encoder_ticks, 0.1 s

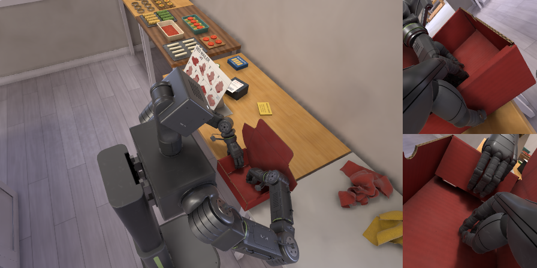R joints 42 29 -69 88 84 -56 -39, 414 1 834, -21 9 -97, 11 99 7, 0, tips 12 35 102, 19 41 105, 3 38 103, -10 39 100, -23 44 92. L joints 41 53 -71 108 86 -47 -49, 393 122 856, 0 -6 -100, -5 100 -6, 48, tips 13 -15 104, 18 -75 105, 3 -77 105, -10 -84 103, -22 -70 93. Torso joints 792. Base. Camera -66 -405 1884, 30 57 -77, 89 -46 1
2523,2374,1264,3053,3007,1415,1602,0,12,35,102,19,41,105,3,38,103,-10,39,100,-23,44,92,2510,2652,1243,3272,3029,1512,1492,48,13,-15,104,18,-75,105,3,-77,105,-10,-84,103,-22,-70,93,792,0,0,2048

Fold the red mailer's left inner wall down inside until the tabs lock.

2516,2371,1263,3035,3015,1414,1588,0,12,35,102,18,39,104,3,41,106,-11,43,102,-23,44,92,2511,2652,1243,3259,3036,1506,1480,41,12,-18,104,18,-68,105,3,-73,105,-10,-84,103,-23,-70,92,791,0,0,2048
